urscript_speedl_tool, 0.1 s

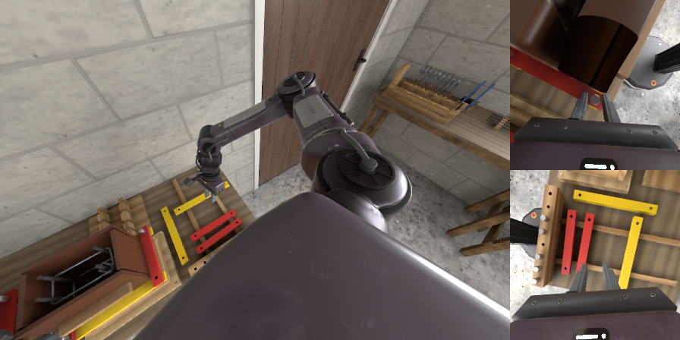R -186 640 337, -17 96 -20, -77 0 64, 27. L -546 670 -97, 21 93 31, 84 0 -54, 27. Base. Camera 812, 0 80 60, 100 0 0

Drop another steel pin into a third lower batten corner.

speedl(in_tool([0.000, 0.000, 0.000, 0.00, 0.00, 0.00]), a=5) # right
rq_move(191) # right
speedl(in_tool([0.000, 0.000, 0.000, 0.00, 0.00, 0.00]), a=5) # left
rq_move(191) # left
set_base([0.000, 0.000, 0.00])
